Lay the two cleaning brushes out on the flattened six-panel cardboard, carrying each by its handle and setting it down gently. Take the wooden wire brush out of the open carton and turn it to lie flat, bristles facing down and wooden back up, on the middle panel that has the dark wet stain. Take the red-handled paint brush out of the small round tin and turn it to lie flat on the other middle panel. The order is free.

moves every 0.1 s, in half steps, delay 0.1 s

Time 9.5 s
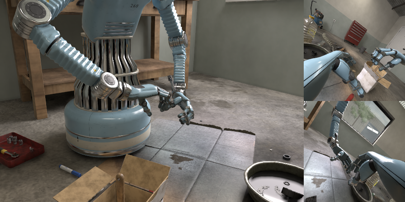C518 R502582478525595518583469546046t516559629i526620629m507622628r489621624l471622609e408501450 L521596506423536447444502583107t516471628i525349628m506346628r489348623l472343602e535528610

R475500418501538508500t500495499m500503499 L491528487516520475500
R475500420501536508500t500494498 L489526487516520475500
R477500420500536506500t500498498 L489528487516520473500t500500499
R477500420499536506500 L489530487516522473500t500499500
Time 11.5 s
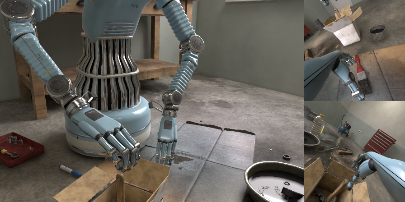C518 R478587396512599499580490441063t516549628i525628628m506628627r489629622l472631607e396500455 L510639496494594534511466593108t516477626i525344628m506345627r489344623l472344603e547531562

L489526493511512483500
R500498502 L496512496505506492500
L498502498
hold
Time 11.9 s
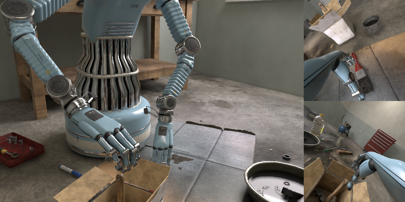C518 R478587397512599499580490441063t516549628i525628628m506628627r489629622l472631607e396500455 L509644495507591540514459590108t516477626i525344628m506345627r489344623l472344603e541532552

hold
hold
L500516500
L500534500
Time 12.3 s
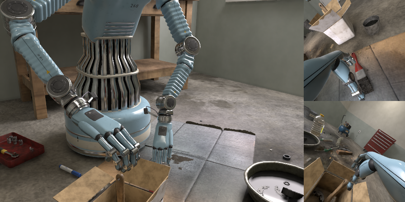C518 R478587397512599499580490441063t516549628i525628628m506628627r489629622l472631607e396500455 L508644495506591540514459590108t516477626i525344628m506345627r489344623l472344603e540532552

L500538500
L500532500
L500524500
L500518502
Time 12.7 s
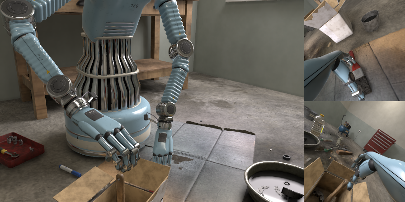C518 R478587397512599499580490441063t516549628i525628628m506628627r489629622l472631607e396500455 L508652495506591540515459590108t516477626i525344628m506345627r489344623l472344603e533534549

L507508511500502500500
L516506527500504498500i500499499
L526506544502506498500
L533506557504508500500i500502500
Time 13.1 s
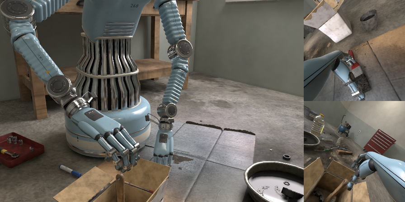C518 R478587397512599499580490441063t516549628i525628628m506628627r489629622l472631607e396500455 L510654497507592538517461591108t516477626i525343627m506344627r489344623l472344603e532535550

L537506561504508500500m500500501
L537506563504508498500i499503502
L535506563506508498500i499503502m500501501
L535506563506508498500
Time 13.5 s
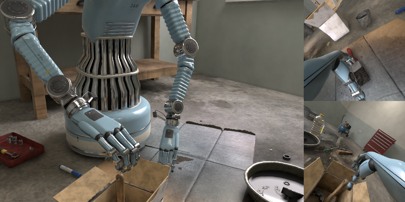C518 R478587397512599499580490441063t516549628i525628628m506628627r489629622l472631607e396500455 L517653509510592537523462589108t516477626i525343626m507343627r489344623l472344603e540534560

L536506565506508498500
L535508563506508498500i500504502
L535508561506508498500
L537508563506508498500
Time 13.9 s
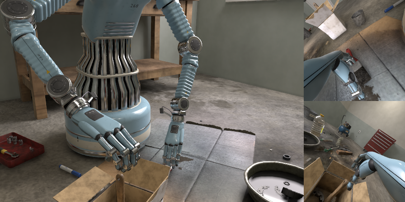C518 R478587397512599499580490441063t516549628i525628628m506628627r489629622l472631607e396500455 L524653521512592536529462588108t516477626i525344627m507344627r489344623l472344603e546532569

L538508565506508498500m500502501
L538508565506508498500i499504502
L536508565506508498500
L535508563508508497500i500504502m499502501
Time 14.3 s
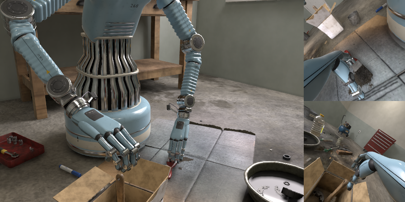C518 R478587397512599499580490441063t516549628i525628628m506628627r489629622l472631607e396500455 L532653533514593535535463586108t516477626i525344627m507344627r489344623l472344603e550530576

L535508563508508497500
L538508565506508496500i500504502
L538508565506508496500
L538508565508508497500
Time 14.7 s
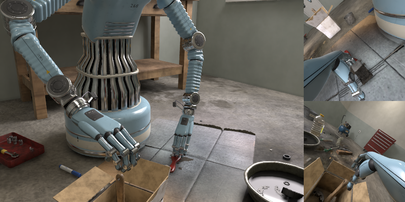C518 R478587397512599499580490441063t516549628i525628628m506628627r489629622l472631607e396500455 L539653545517593533540463584108t516477626i524345627m506345627r489344623l472344603e552527583

L537508563508508497500
L538508565508508495500i501504501
L535508561506510496500m501501501
L531504556506508496500
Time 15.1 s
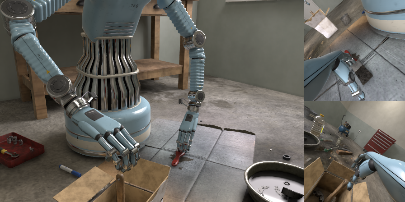C518 R478587397512599499580490441063t516549628i525628628m506628627r489629622l472631607e396500455 L546653557519593533546462581108t516477626i524346628m506345627r489344623l472344603e553526587

L519494537
L509482513506502498500i500501501
L502482502i500498500
L500490500i500497499m500499499
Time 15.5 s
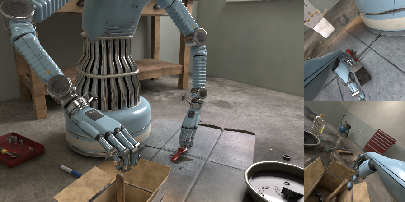C518 R478587397512599499580490442063t516549628i525628628m506628627r489629622l472631607e396500455 L550651563521592534547460578108t516477626i525348629m507346628r489344623l472344603e556523591

R500500500 Li500497499
hold
hold
Le493502509
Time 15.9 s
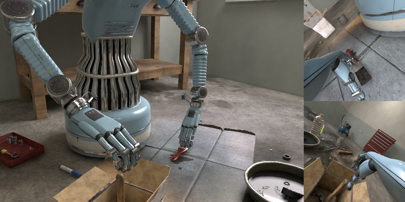C518 R478587396512599499580490441063t516549628i525628628m506628627r489629622l472631607e396500455 L550650564521591535548459578108t516477626i525345628m507345627r489344623l472344603e557521591

hold
L500500500e487506517
Le484508521
hold
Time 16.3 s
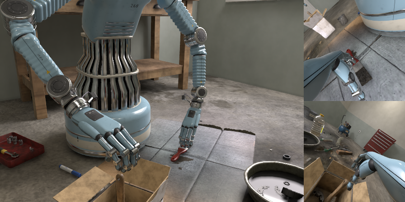C518 R478587397512599499580490441063t516549628i525628628m506628627r489629622l472631607e396500455 L550650563521591535548459578108t516477626i525345628m507345627r489344623l472344603e555522593

Le485506517
Le478510522
Le478510520
Le477510518
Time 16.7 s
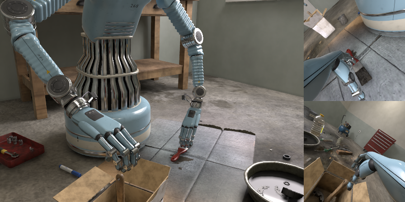C518 R478587396512599499580490441063t516549628i525628628m506628627r489629622l472631607e396500455 L550650563521591535548459578108t516477626i525345628m507345627r489344623l472344603e552524597

R498500500 L500500500e475510518
L500500498498498498500t500495500i500506500m500506500r500505500l501506503e473512518
L498500494496486498500t500492502i500512500m500512500r500512500l501516503e475508518
L493500487496474498500t500489501m500512500
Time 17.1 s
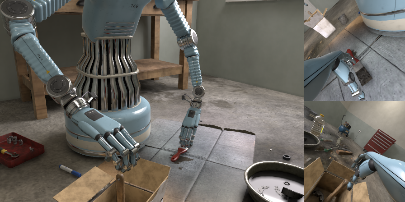C518 R478587396512599499580490441063t516549628i525628628m506628627r489629622l472631607e396500455 L550650563521592535546460579108t516475627i525349628m507348627r489347623l473348605e546526601

L491500483494468499500t500490500i500511499m500512500r500511500l499512500
L489500483494466499500t500487500i500511500m500512500r500511500l499511500
L489500483494464497500i500512500m500512500r500511500l500510500
L488500481492464497500i500512500m500512500r500511500l500504500
